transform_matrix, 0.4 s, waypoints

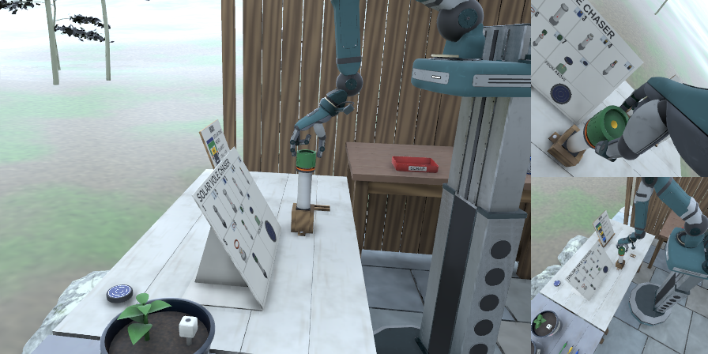R 456 -36 251, 0 0 -100, 99 -13 0, 39, tips 18 10 124, 13 85 125, 6 44 70. Base. Camera 674 1133 561, -8 -95 -31, -100 8 1
matrix: 0.132 0.991 0.003 0.456 0.991 -0.132 0.001 -0.036 0.002 0.002 -1.000 0.251; gripper: 0.039; thumb: 0.018 0.010 0.124; index: 0.013 0.085 0.125; middle: 0.006 0.044 0.070
base: 0.000 0.000 0.000

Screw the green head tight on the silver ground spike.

matrix: 0.131 0.991 0.001 0.456 0.991 -0.131 0.004 -0.036 0.004 0.001 -1.000 0.251; gripper: 0.027; thumb: -0.010 0.019 0.123; index: 0.040 0.075 0.125
